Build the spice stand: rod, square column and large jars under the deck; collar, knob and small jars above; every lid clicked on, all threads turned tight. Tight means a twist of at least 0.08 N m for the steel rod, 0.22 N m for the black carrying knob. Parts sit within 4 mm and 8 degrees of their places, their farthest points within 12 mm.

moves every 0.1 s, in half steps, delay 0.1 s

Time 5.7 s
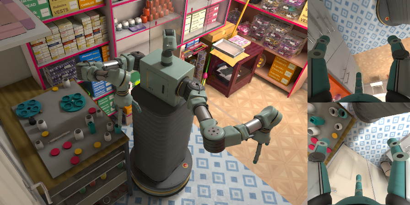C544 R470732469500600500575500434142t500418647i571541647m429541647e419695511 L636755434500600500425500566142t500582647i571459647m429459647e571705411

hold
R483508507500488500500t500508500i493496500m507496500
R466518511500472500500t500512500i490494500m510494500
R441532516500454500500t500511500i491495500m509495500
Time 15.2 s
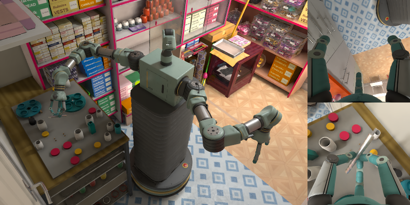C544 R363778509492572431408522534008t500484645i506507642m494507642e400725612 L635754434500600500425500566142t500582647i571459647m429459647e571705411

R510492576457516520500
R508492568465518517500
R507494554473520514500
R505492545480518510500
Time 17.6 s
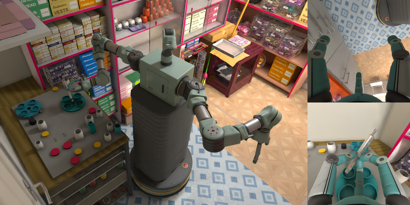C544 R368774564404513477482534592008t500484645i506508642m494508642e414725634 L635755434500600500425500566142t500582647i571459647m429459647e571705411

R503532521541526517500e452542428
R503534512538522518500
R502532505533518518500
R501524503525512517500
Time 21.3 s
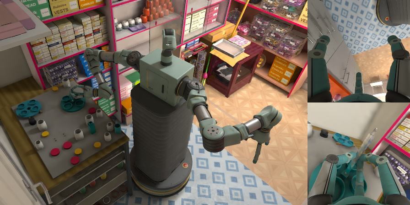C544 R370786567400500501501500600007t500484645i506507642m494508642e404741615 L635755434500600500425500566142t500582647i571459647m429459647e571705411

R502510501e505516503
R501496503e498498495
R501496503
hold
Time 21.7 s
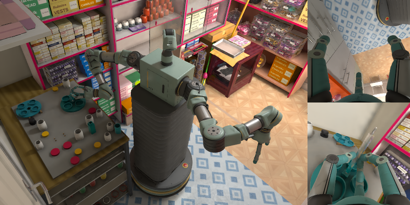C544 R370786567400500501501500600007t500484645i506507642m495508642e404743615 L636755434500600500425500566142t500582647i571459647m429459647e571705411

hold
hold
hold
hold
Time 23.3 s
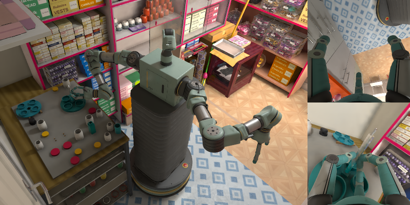C544 R369788568400500502502500600007t500484645i506507642m494507642e404743615 L635754434500600500425500566142t500582647i571459647m429459647e571705411

Rt500491501i515505504m485505504
Rt500489501i518507504m482507504
Rt500489502i517507504m483507504
Rt500495501i509504502m492504502
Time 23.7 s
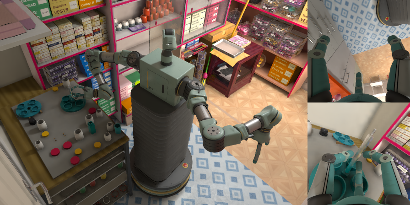C544 R369788568400500501501500600031t500475646i519512646m480512646e404743615 L635755434500600500425500566142t500582647i571459647m429459647e571705411

Ri503501500m497501500
hold
R500494504500502496500
R497490505500504487500
R497484507499506473500
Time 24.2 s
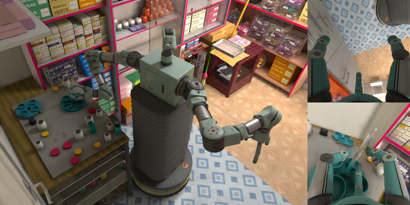C544 R369788568400501502502500600041t500472647i524514646m475514646e404742616 L635755434500600500425500566142t500582647i571459647m429459647e571705411

R497480505498510462500
R499478502497512454500
R500478500497514450500m501500500
R500476500495514449500
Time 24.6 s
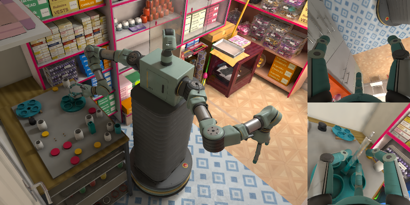C544 R368786569402518506506500600041t500472647i524514646m475514646e404736618 L635755434500600500425500566142t500582647i571459647m429459647e571705411

R501476498493514450500
R499476497492514452500
R498478499492516452500
R498478499492516452500
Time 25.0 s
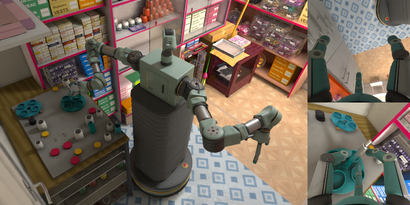C544 R369783568411544513514500599040t500472647i524514646m476514646e406728623 L635755434500600500425500566142t500582647i571459647m429459647e571705411

R497478501490518451500
R497476501489518453500
R496478500487518454500
R497478501487518454500
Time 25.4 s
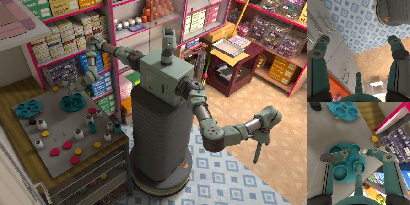C544 R368781568428567518524500597040t500472647i524514646m476514646e408724626 L635755434500600500425500566142t500582647i571459647m429459647e571705411

R497480501485520453500
R496480500484520455500
R495482497484520455500
R493484497481520456500
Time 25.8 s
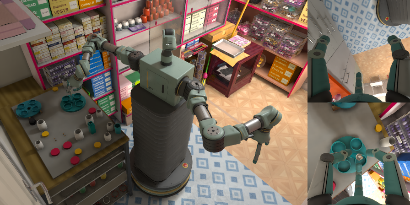C544 R368778568449584519534500594040t500472647i524514646m476514646e408722627 L635755434500600500425500566142t500582647i571459647m429459647e571705411

R493486497480522457500
R492486498480522459500
R492488498480522459500
R494488499479522461500
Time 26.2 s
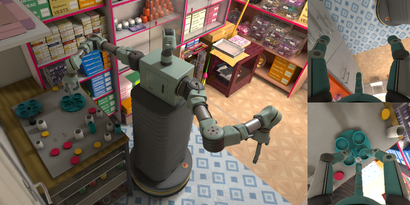C544 R368777567473595514545500589040t500472647i524514646m476514646e408721626 L635755434500600500425500566142t500582647i571459647m429459647e571705411

R494490499479522466500
R496492500481518471500
R496492500485514480500
R498494499491508487500
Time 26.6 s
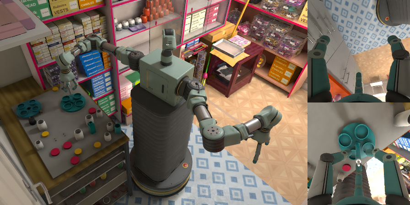C544 R367776567494600504555500583040t500472647i524514646m476514646e407721625 L635754434500600500425500566142t500582647i571459647m429459647e571705411

R500496500494504493500
hold
hold
hold
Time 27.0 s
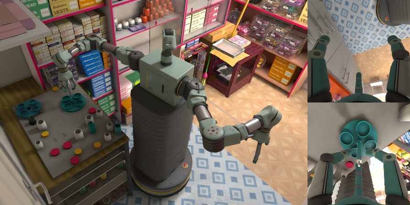C544 R367775566500600500558500581040t500472647i524514646m476514646e407721624 L635754434500600500425500566142t500582647i571459647m429459647e571705411

Rt500506499i496498500m504498500
Rt500513499i490495500m510494500
Rt500513499i490494500
Rt500512500i490494500m510494500
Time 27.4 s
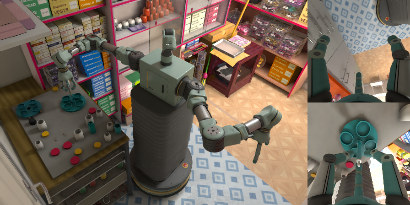C544 R367775567500600500558500581026t500481646i519511647m482511647e407721624 L635754434500600500425500566142t500582647i571459647m429459647e571705411

Rt500501500i498499499m502499499
Rt500505498i492496496m508495496
Rt500509495i488493493m513492493
Rt500508497i491495496m509494496
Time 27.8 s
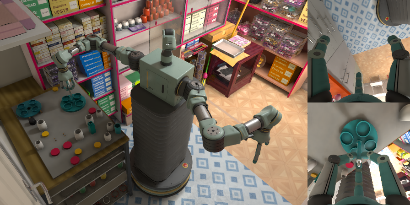C544 R367775567500600500558500581011t500487646i512507645m488507645e407721624 L635754434500600500425500566142t500582647i571459647m429459647e571705411

R502496501500510500500t500508497i491495496m510494495
R501496503500548500500t500508496i490494495m511494494
R501498503500588500500
R501498503500622500500
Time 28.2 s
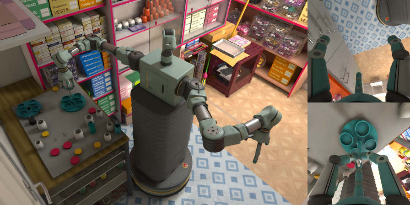C544 R367775567500600500567500574009t500488646i511506645m489507645e407721624 L635754434500600500425500566142t500582647i571459647m429459647e571705411

R501498503500634500500
R501498503500638500500t500509496i489494494m511493494
R501498503500640500500t500510495i487493493m513492492
R501498503500640500500t500511494i486492492m515491491
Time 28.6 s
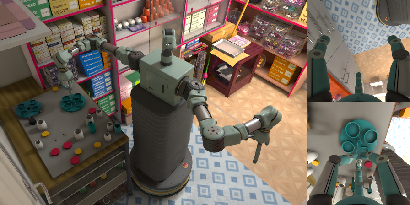C544 R367775567500600500600500501009t500488646i511506645m489507645e407721625 L635754434500600500425500566142t500582647i571459647m429459647e571705411

R501498503501640498500t500512494i485492491
R503498504501640498500
R503498504501640498500
R503498504500640500500
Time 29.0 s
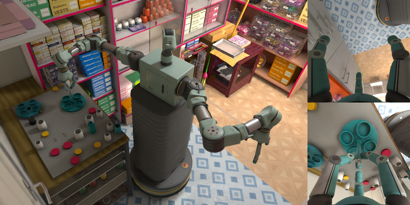C544 R367775567500600500579500439008t500489646i511506645m489507645e407721625 L635755434500600500425500566142t500582647i571459647m429459647e571705411

R504498502500640500500
R504498502500640500500
R504498502500640500500
R504498502500640500500
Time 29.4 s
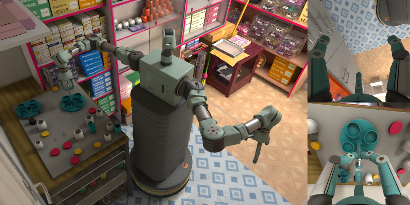C544 R367775567500600500514500401008t500489646i511506645m489507645e407721625 L635754434500600500425500566142t500582647i571459647m429459647e571705411

R502498501500640500500
R502498501500640500500
R502498501500640500500
R502498501500640500500
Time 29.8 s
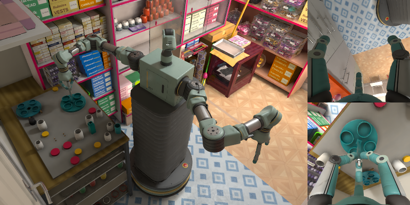C544 R367775567500600500441500419008t500489646i511506645m489507645e407721625 L635754434500600500425500566142t500582647i571459647m429459647e571705411

R502498501500640500500
R502498501500640500500
R502498501500640500500
R502498501500640500500
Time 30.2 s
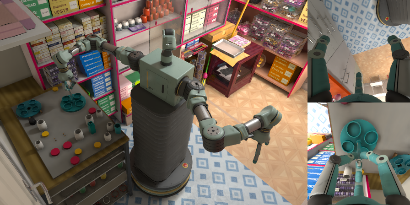C544 R367776567500600500401500483008t500489646i511506645m490507645e407721625 L635755434500600500425500566142t500582647i571459647m429459647e571705411

R502498501500640500500
R502498501500640500500
R502498501500634500500
R500498500500616500500
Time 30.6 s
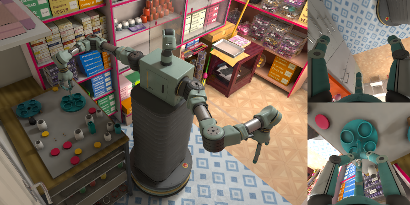C544 R367776567500600500417500556008t500489646i511506645m490507645e407721624 L635754434500600500425500566142t500582647i571459647m429459647e571705411

R500498500500592500500
R502498501500558500500i484493491m515490491
Rt500507496i489496494m510493494
hold
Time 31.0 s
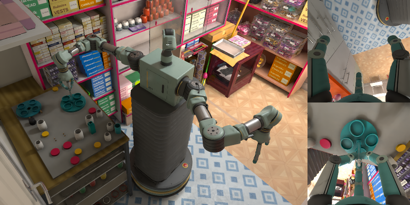C544 R367776566500600500455500589009t500489646i511507645m489506645e407721624 L635754434500600500425500566142t500582647i571459647m429459647e571705411

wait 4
R502498501
hold
hold
Rt500505498i492497497m507495496
R502496501499494502500t500502499i498499499m502499499
R502498501499456502500t500499500i501500500m499500500
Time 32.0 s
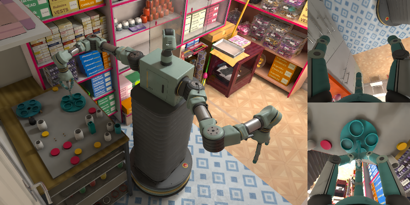C544 R367776567500600500456500590009t500488646i511507645m489506646e407721624 L635754434500600500425500566142t500582647i571459647m429459647e571705411

R502498501500414500500t500498500i502501500m498501500
R502500501500378500500t500497500i503502500m497501500
R502498501500364500500t500497500m498502500
R504498502498360499500
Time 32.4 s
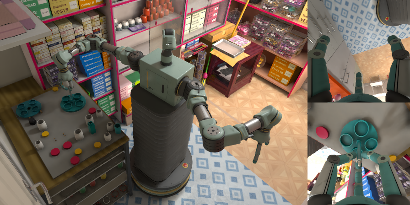C544 R367776566500600500421500562015t500485646i514508646m486508646e407721624 L635754434500600500425500566142t500582647i571459647m429459647e571705411

R503498504500358500500t500497500m498501500
R503498504500358500500t500497500i501501500m498501500
R501498503500356500500i502501501
R501498503500356500500t500498501m499501501
